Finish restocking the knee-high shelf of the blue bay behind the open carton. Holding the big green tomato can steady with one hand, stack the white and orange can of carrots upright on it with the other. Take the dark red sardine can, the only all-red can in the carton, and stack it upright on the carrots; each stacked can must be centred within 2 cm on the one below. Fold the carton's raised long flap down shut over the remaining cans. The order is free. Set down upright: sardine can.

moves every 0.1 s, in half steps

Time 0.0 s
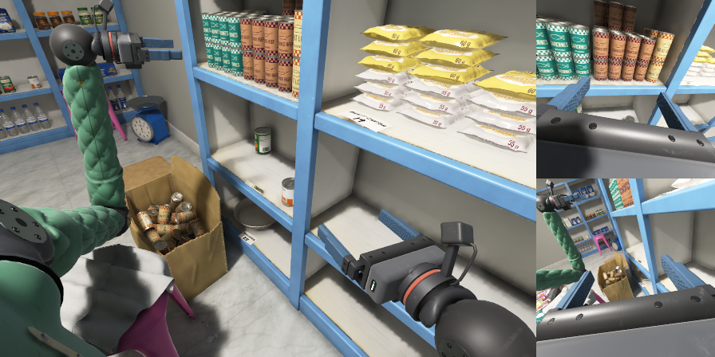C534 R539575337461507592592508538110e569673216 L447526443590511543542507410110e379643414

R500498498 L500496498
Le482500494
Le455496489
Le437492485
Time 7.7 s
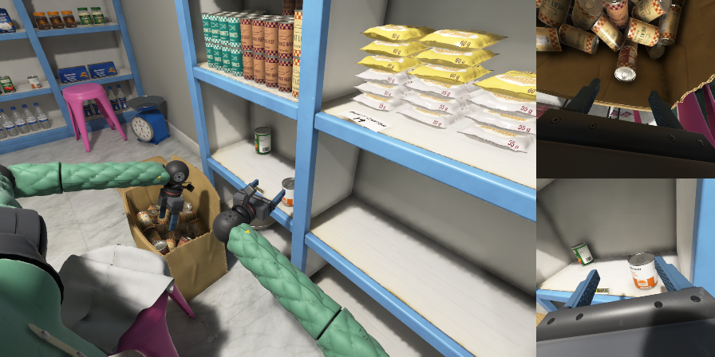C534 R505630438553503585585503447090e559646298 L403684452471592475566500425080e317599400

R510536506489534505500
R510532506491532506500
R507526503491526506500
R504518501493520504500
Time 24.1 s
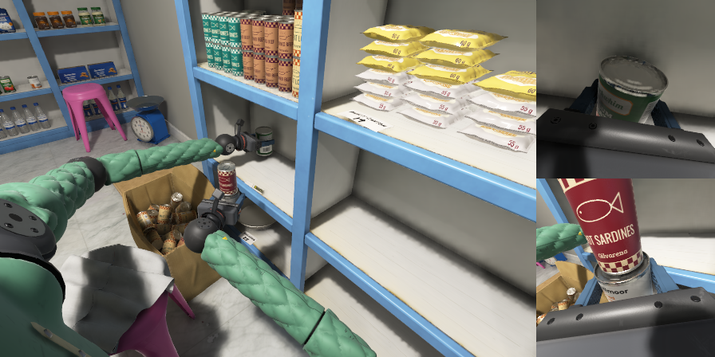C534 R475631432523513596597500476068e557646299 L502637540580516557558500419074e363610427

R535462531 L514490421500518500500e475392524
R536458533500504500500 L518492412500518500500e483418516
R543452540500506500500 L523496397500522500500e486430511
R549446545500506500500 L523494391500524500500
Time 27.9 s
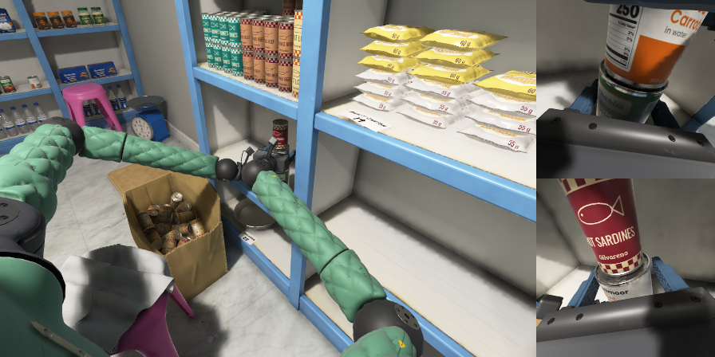C534 R515616475536513592593500463094e557624316 L519642470599516504504500400074e355580431

hold
hold
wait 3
R496490491
R491482479
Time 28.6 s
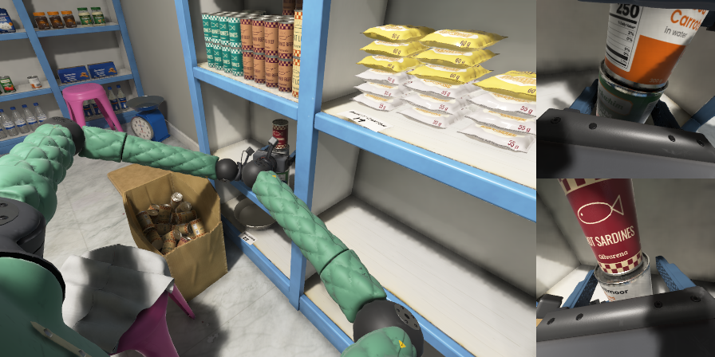C534 R515616474536513592593500463095e558624316 L519642470599516504504500400074e355580431

R488472464
R483468449
R473470430
R464478418
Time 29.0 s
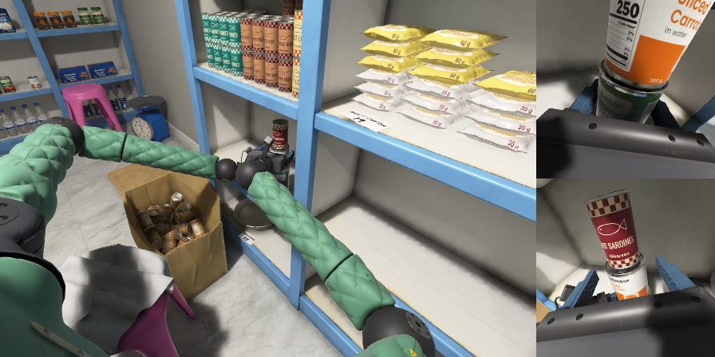C534 R511610464536513592593500463095e562625312 L519642470599516504504500400074e355580431

R461486416 L500486498
R460492427 L498478498
R460494447 L495470505500498500500
R460496468 L491472516500494500500
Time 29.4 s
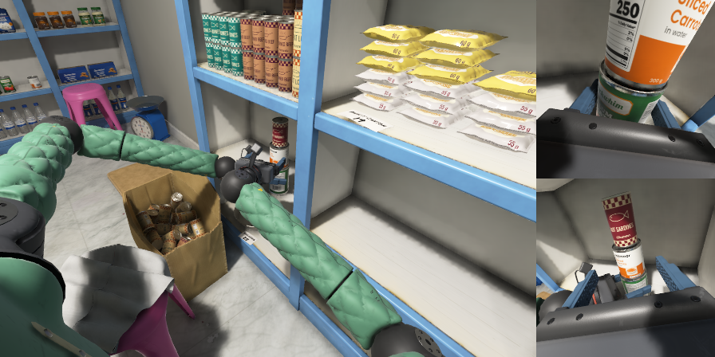C534 R504609450536513592593500464095e564630307 L518640470599517504504500400074e354579430

R470500482 L481480535500490500500
R486500491 L470486551500484498500
R493498495 L463490563502480498500
R497496497 L461492568502480500500
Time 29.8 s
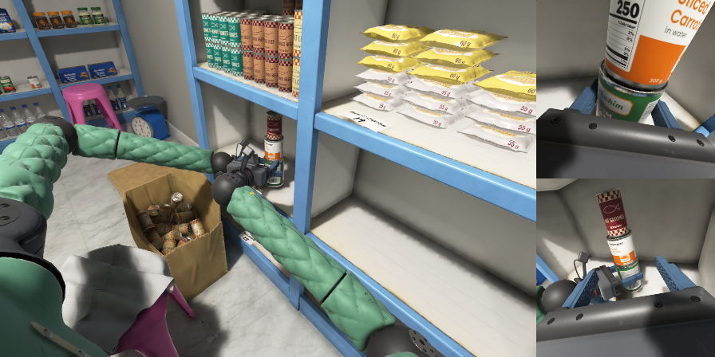C534 R498609447536513592593500463095e562631308 L513637480598516514515500401074e351579429

L462492572502480500500
L463490574502478500500
L465492575500478500500
L468492579500478500500
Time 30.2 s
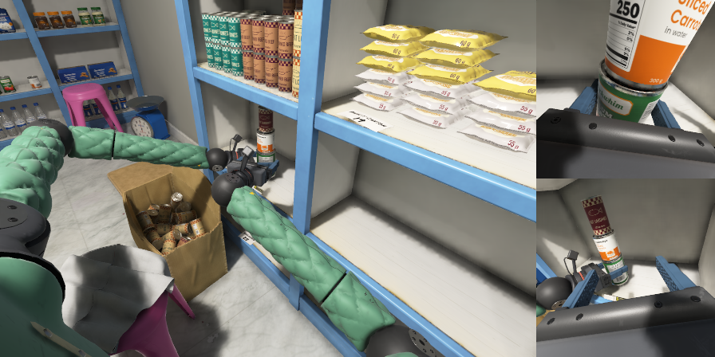C534 R498609447536513592593500463095e563631308 L505637497594517529530500404074e348580427

L474492577502478500500
L478492576502480500500
L482492578502480500500
L486490577502480500500
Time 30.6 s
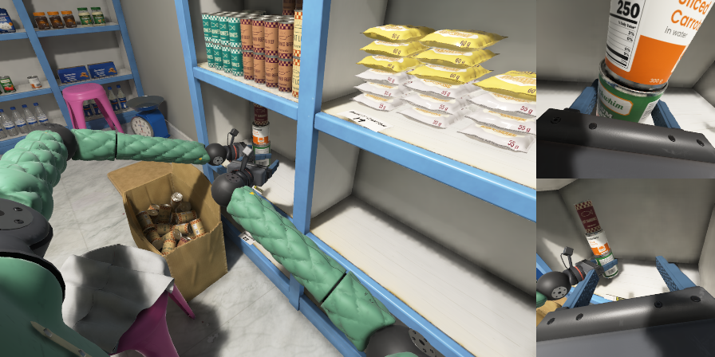C534 R498609447536513592593500463095e563631308 L500637514589517543543500410074e350584428

L488492578502482500500
L492490577502482500500
L496488575502482500500
L494490577502480500500
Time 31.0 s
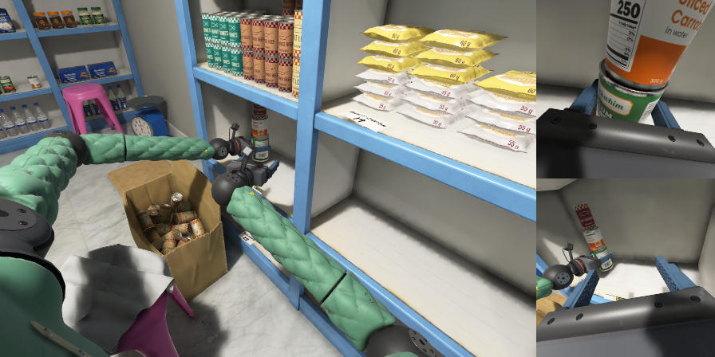C534 R498609447536513592593500463095e563631308 L498638531583517554555500416074e355590429

L494488577502482498500
L495488571502484500500
L497496552502486500500
L501500533502490500500
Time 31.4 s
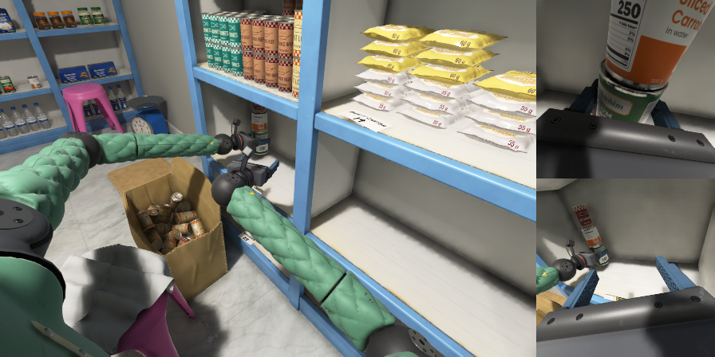C534 R498610447536513592593500463095e563631308 L497638547576516563564499423074e363591432

L503508516
L505508503
L503504495
hold
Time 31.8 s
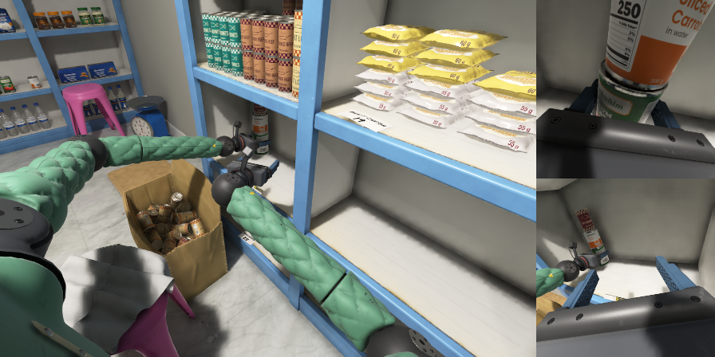C534 R498610447536513592593500463095e563631308 L497642550575516564565500424074e366594433

hold
L503488493
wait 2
L503486493
R497496497 L505484493
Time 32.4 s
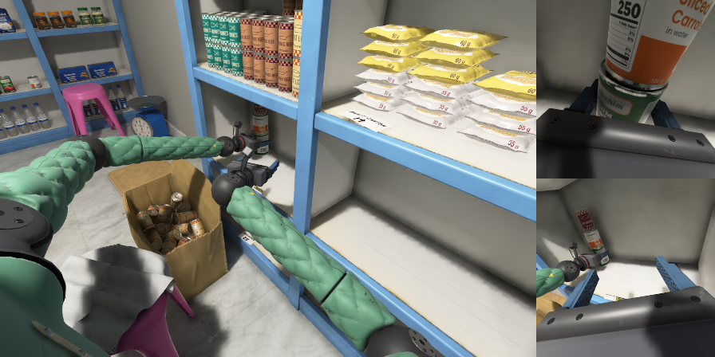C534 R498609447536513592593500463095e563631308 L497642550575516564565500424074e366594433

hold
hold
hold
L501492494500500500526
hold
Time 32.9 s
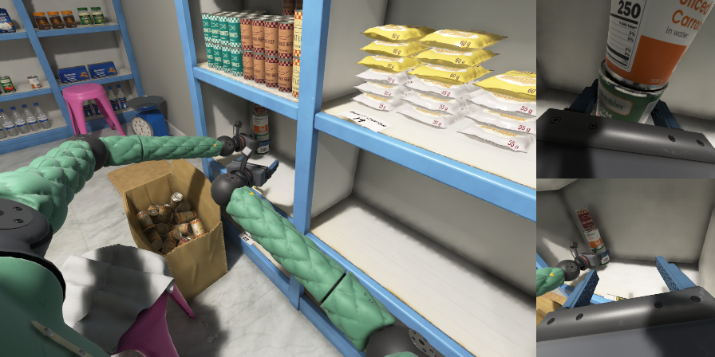C534 R498609447536513592593500463095e562631308 L497641549575517564565500424074e366594433

hold
L503494493
hold
hold
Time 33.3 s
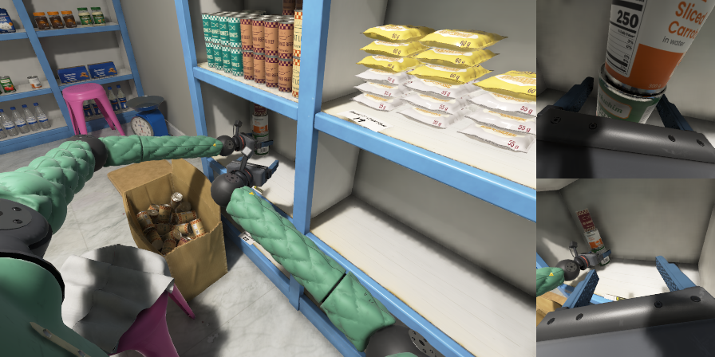C534 R498609447536513592593500463095e562631308 L497641550575516564565500424100e366594433

hold
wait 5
L501494494
hold
hold
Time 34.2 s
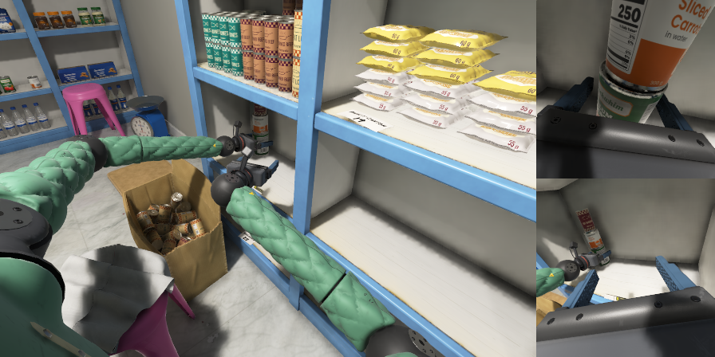C534 R498609447536513592593500463095e562631308 L497641550575517564565500424100e366595433

L503492495
hold
L500494492
L491490486
L478488476
L459484460
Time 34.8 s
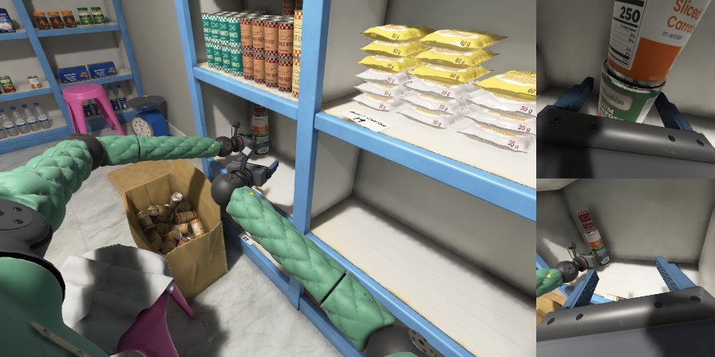C534 R498609447536513592593500463095e562631308 L495641548575517564565500424100e363593432

L441484445
L435486438
L440490439e442464478
L455494454
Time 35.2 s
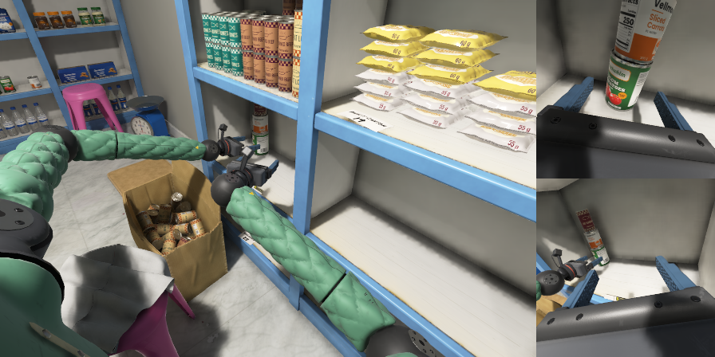C534 R498609447536513592593500463095e563631307 L482640536575517565566500424100e349583427

L469494470
L486496483
R500496498
R502496498
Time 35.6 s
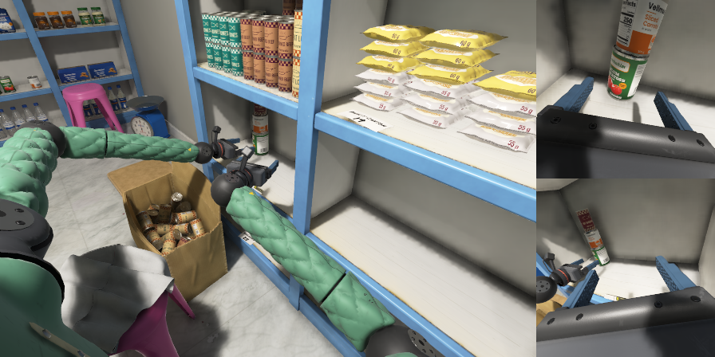C534 R498609447536513592593500463095e562631308 L478640532575517565565500424100e344580425

hold
L499496496500498500460
R500496498 L492498490500494502460
L481500480501488504460
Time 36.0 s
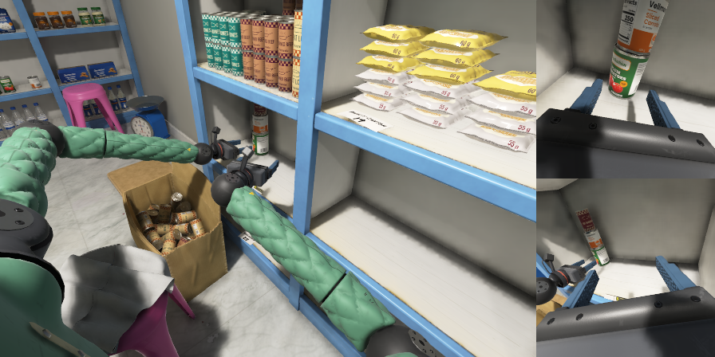C534 R498609447536513592593500463095e563631308 L476640531573517567568500426062e344580425

L466504464499480506460
R500496498 L453510455498474509460
L448512450494470511466
L448514448489470515500
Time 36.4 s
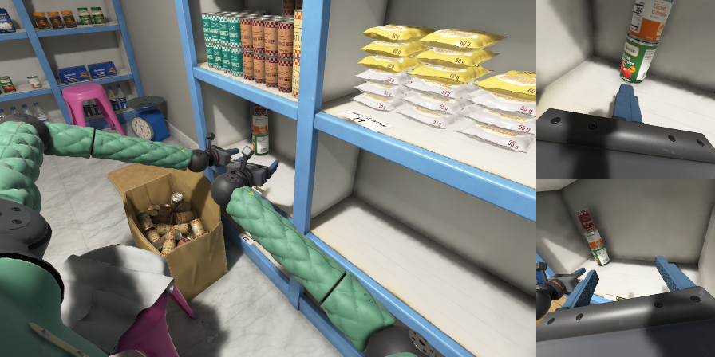C534 R498609447536513592593500463095e562631308 L467643522557524579580503441000e338574422

L452514449483472518500
L462510457478476521500
L472506463474480522500
L478504466472482520500
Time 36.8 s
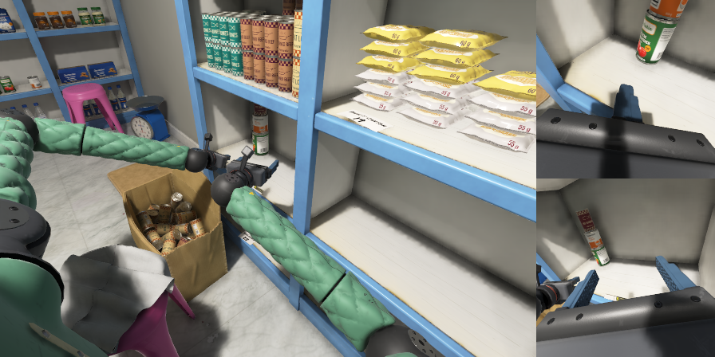C534 R498609447536513592593500463095e562631308 L459646513538544581589508454000e333570419

L483506467469484519500
L485506468469486517500
L485508468467486515500
L485512467467486515500
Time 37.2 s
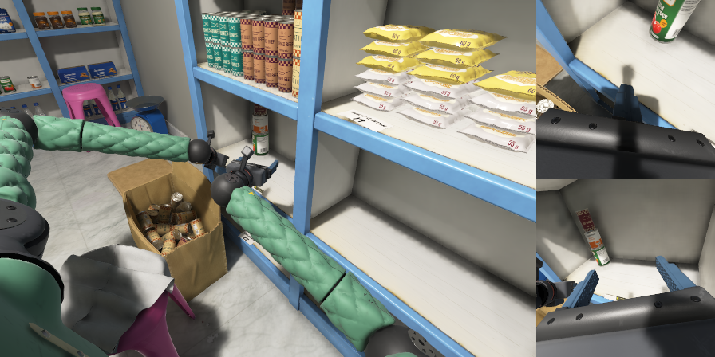C534 R498609447536513592593500463095e562631308 L455648506523566571592509462000e333569419

L484516465466486513500
L486518464468486513500
L487520466470488511500
L489524468471490508500
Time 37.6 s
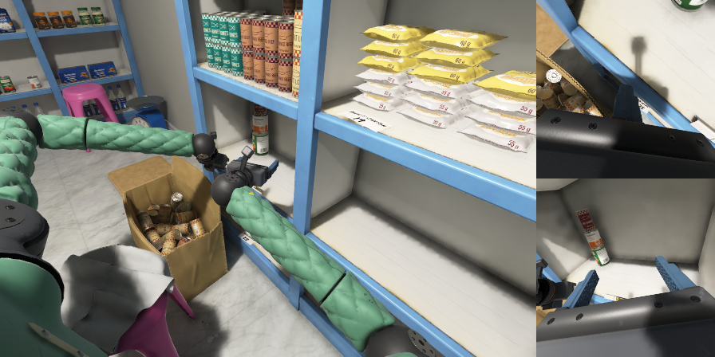C534 R498609447536513592593500463095e562631308 L452653499511582556594509468000e335570420

L491534475479492505500
L492548483484494503500
L494562491
L499568496496498501500
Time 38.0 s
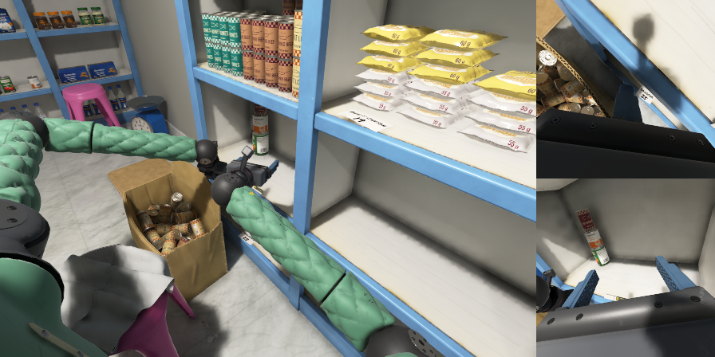C534 R498609447536513592593500463095e562631308 L451665496507588548595508471000e338572422

L499558496e521516514
L495538495
L484510485
L471496471
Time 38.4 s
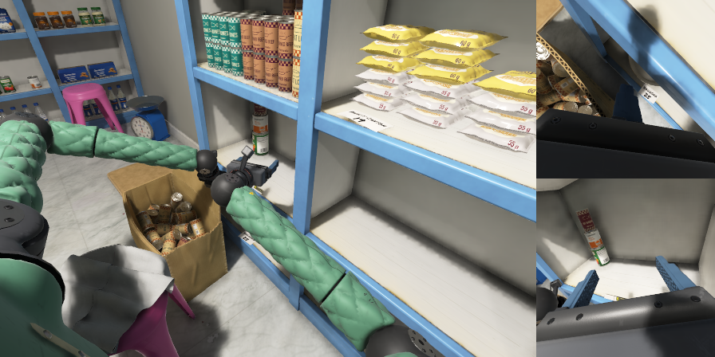C534 R498609447536513592593500463095e562631308 L449672494507588547595508471000e339574423

L457482462
L449476456
L444478451
L442484449
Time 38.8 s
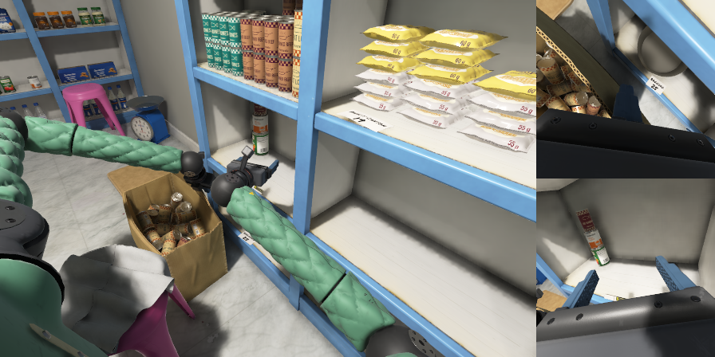C534 R498609447536513592593500463095e563631308 L439669486507588547595508471000e329567416

L442498449
L444512451
L447526454
L452536457
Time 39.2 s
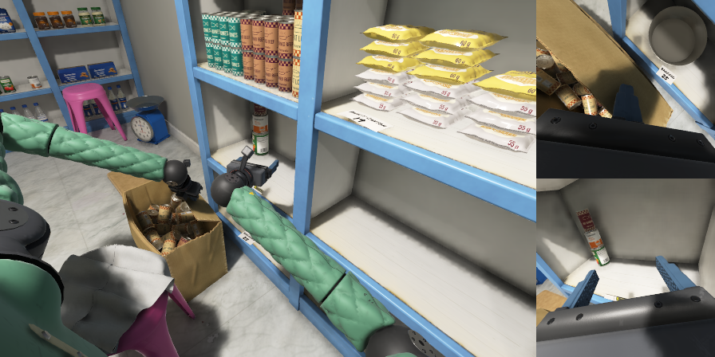C534 R498609447536513592593500463095e562631308 L426673475507588547595508471000e321561410

L464540467
L472540475
L482534483
L487526488
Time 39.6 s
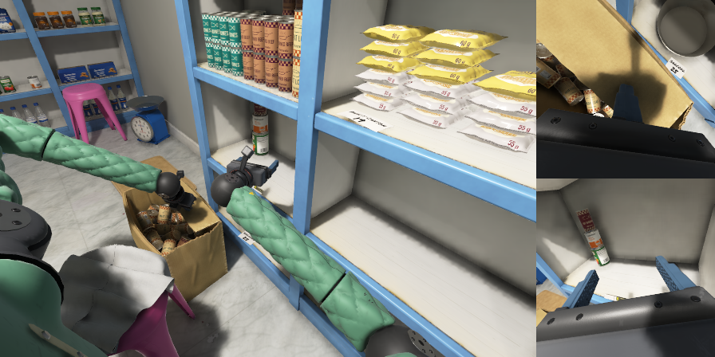C534 R498609447536513592593500463095e562631308 L421681470507588547595508471000e320560408

L494514491
L497504497
hold
hold
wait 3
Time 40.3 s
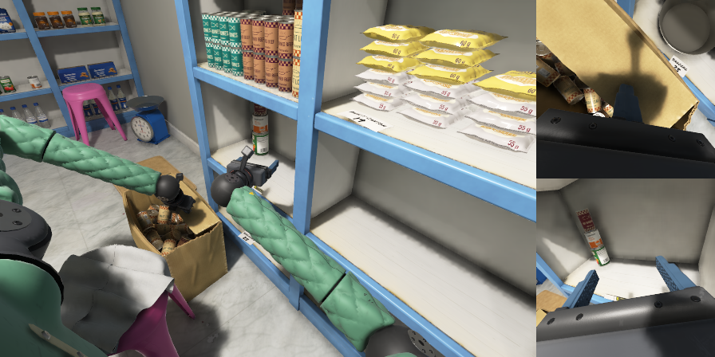C534 R498609447536513592593500463095e562631308 L420683470507588547595508471000e320560409

hold
L502496500
hold
L500496500
hold
L499492496500500500540
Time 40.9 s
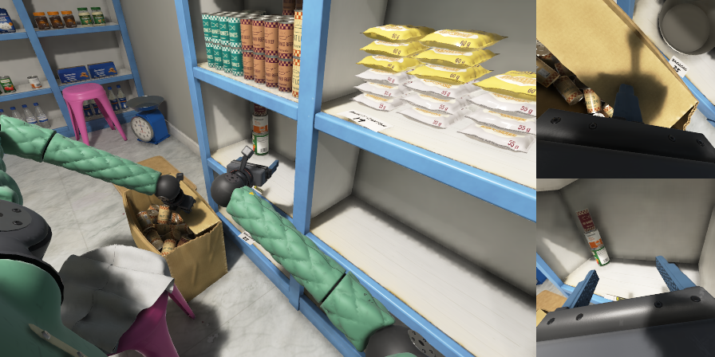C534 R498609447536513592593500463095e562631308 L420683470507588547595508471000e320560409

L498482490500500500540
L499466484500500502540
L497446476502500502540
L496428474500500500536e474478475
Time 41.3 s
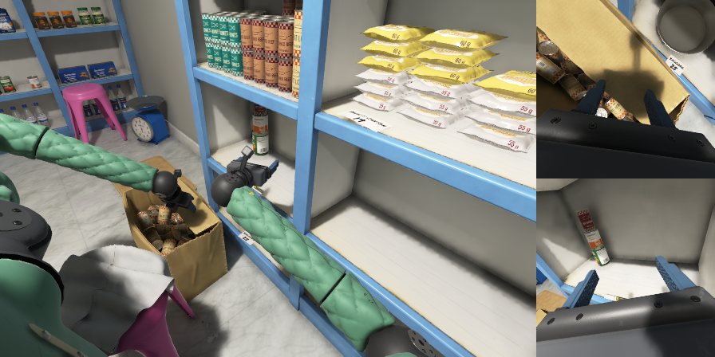C534 R498609447536513592593500463095e562631308 L420677467506588548595509471064e318557406

L495412479e473480469
L499408484
L501418485500500500500
L500426490
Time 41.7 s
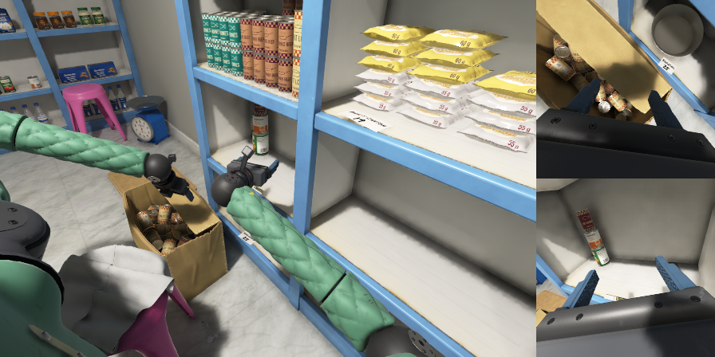C534 R498609447536513592593500463095e563631308 L420657463507588547595509471079e311551399

L498448492
L501466494
L500484498
L500492500
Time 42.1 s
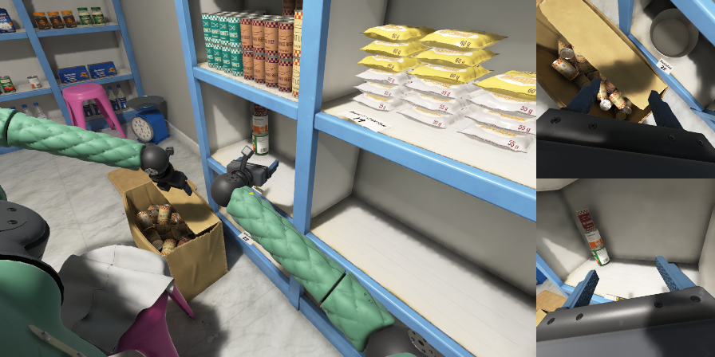C534 R498609447536513592593500463095e562631308 L420651462506588547595508471079e309548396

hold
hold
hold
hold
